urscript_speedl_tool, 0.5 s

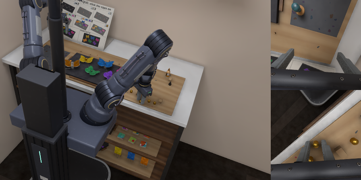R 165 1029 1109, 0 100 0, -56 0 83, 28. L -401 923 1610, 0 100 0, -99 0 17, 108. Base. Camera 1905, 9 65 75, 99 -13 0

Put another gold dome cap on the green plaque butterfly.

speedl(in_tool([-0.001, -0.001, 0.001, 0.00, 0.01, 0.00]), a=5) # right
rq_move(255) # right
speedl(in_tool([0.000, 0.000, 0.000, 0.00, 0.00, 0.00]), a=5) # left
rq_move(4) # left
set_base([0.000, 0.000, 0.000])
